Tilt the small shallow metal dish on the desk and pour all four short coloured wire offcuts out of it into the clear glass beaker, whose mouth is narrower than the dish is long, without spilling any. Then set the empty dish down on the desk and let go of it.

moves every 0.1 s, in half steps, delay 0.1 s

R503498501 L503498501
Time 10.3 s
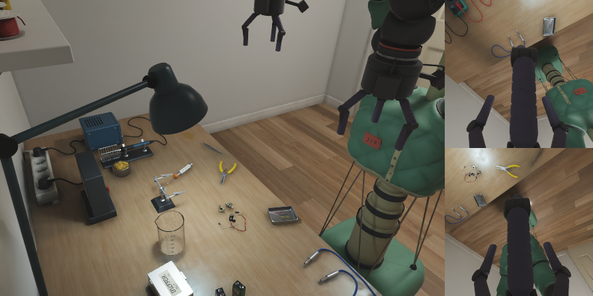C534 R533562481500600500449500586102e603486533 L572575378500600500449500586102e654495404

R503506493496504500500
R504522484488510500500
R506544468481518500500 L503496501
R510562454473524498500
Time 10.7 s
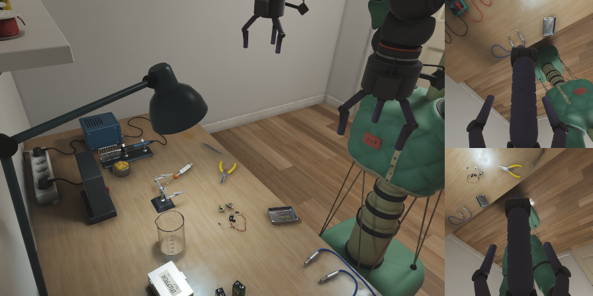C534 R533565480500600496452503587102e602486533 L572575378500600500449500586102e654495404

R510572443470528497500
R510574435468530498500
R513574432467532499500
R515574428467532499500
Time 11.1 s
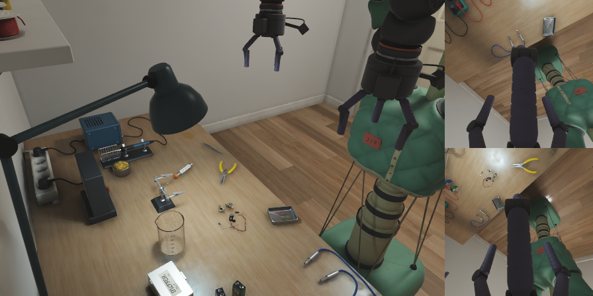C534 R534577470500598480467519592102e601488533 L572575378500600500449500586102e654495404

R517572427468532498500
R516570425468534498500
R517570424470534497500
R518570426471536499500
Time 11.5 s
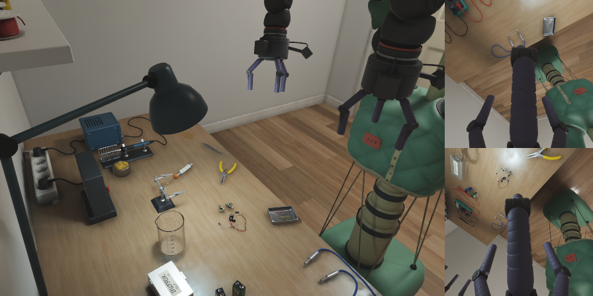C534 R536590457495593463485536592102e598490530 L572575378500600500449500586102e654495404

R519568428473536498500
R520568429474538499500
R520566432476538498500
R521568434478540499500
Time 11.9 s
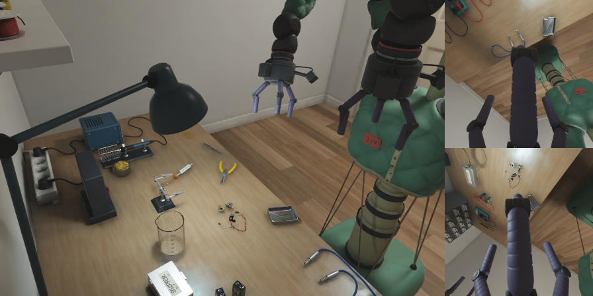C534 R539602445487586451505550587102e594495526 L572575378500600500449500586102e654495404

R521564438478540499500
R521562445481540500500
R520558453485540502500
R521560457486542504500
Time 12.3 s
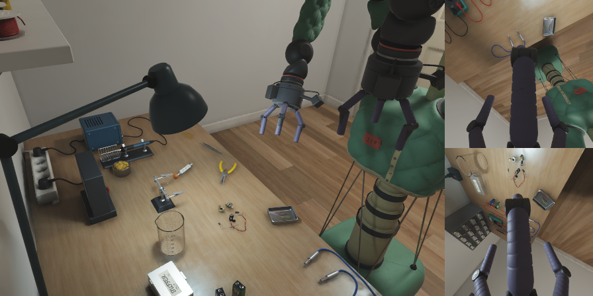C534 R542614434476580445525559577102e592501519 L572575377500600500449500586102e654495404

R525564459486544504500e531576455
R526564461485546507500e532574453
R528562465488546507500e524566443
R525562468489546509500e517564436
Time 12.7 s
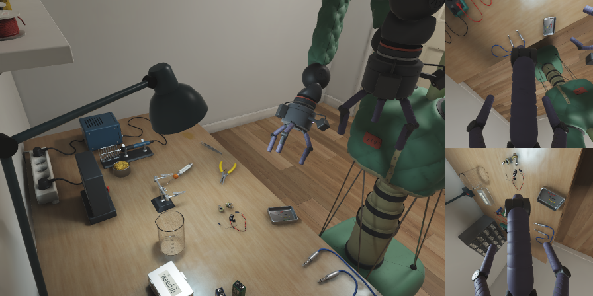C534 R545625428460576448541565563102e596512512 L572575378500600500449500586102e654495404

R527560472490548511500e514558426
R529560478489548513500
R534556482490546515500
R533552485490546518500
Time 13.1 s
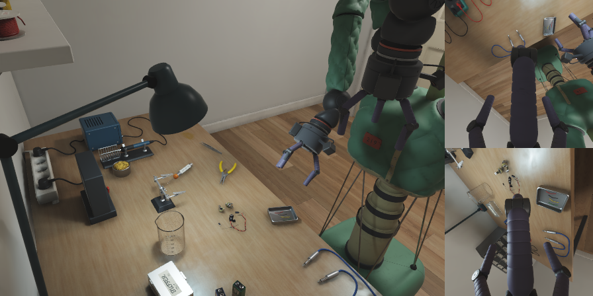C534 R549636423442570458553571546102e599521500 L572575377500600500449500586102e654495404

R537548487491544520500
R538546489489544521500
R541544491487542522500
R545542494487542524500
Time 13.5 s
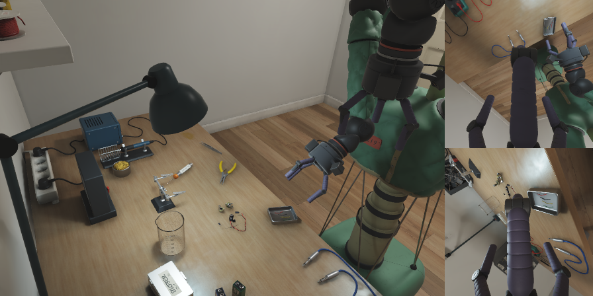C534 R554644420428562469555578530102e603532486 L572575377500600500449500586102e654495404

R546538495487538524500
R543530498487532522500
R535522500490522518500
R522512501495512510500
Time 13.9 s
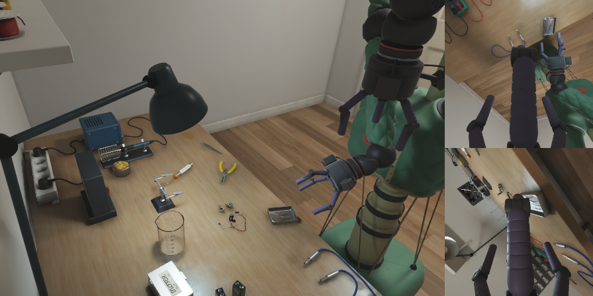C534 R562651419414548485547588510102e611545473 L572575377500600500449500586102e654495404

hold
hold
hold
hold
hold
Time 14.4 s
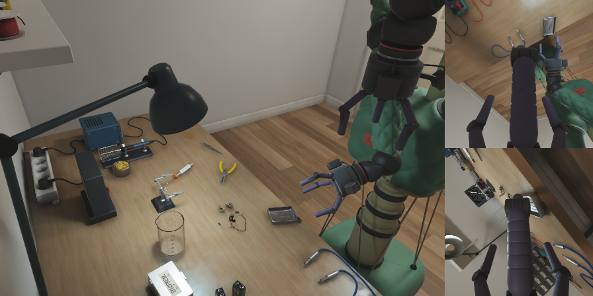C534 R564653419412545487545589507102e614549470 L572575377500600500449500586102e654495404

hold
R500494504
hold
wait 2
R488508500
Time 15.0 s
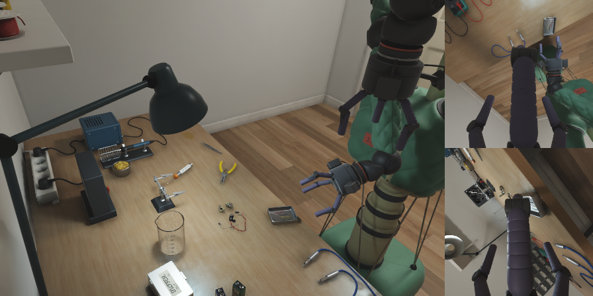C534 R564652419412545487545589507102e614549471 L572575377500600500449500586102e654495404

R475520501
R465530500499500498500
R462532499
R461532498
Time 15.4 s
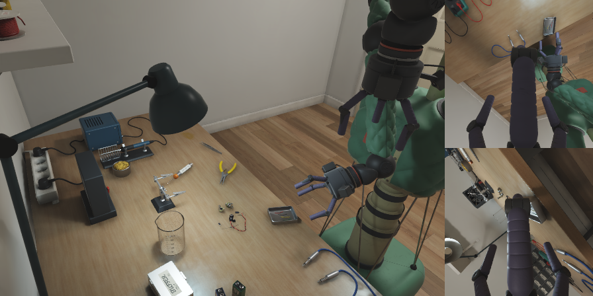C534 R560656419412546487545589507102e612552470 L572575377500600500449500586102e654495404

R461530498
R466526497
R473518498498500501460
R483510499498500501460
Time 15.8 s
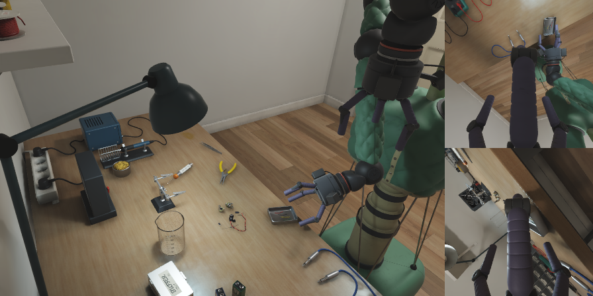C534 R554662418412546487545589507102e608558470 L572575377500600500449500586102e654495404

R491504501500500500460
R497500502500500500500
hold
hold
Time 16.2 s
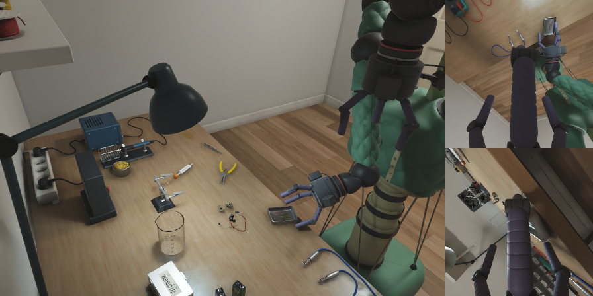C534 R552663418412546487545589506102e607560470 L572575377500600500449500586102e654495404

hold
R501498502500500500460
R501498502500500500470
hold
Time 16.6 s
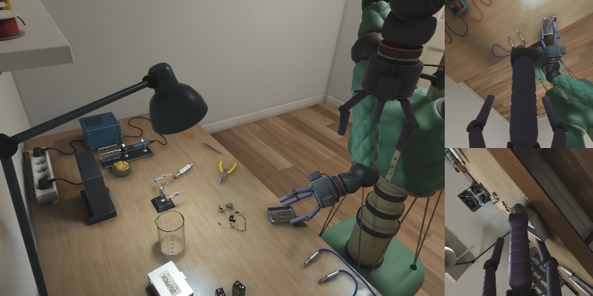C534 R552663418412546487545589506070e607560470 L572575377500600500449500586102e654495404

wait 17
R499486503
R497472502
R482454497500498500500
R463444492500496500500
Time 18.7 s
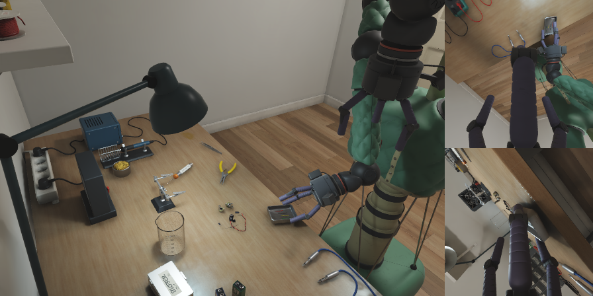C534 R551661418412546487545589507070e606559471 L572575377500600500449500586102e654495404

R439438488500494500500
R421438485500492500500
R405438482500490500500
R397440480502488499500
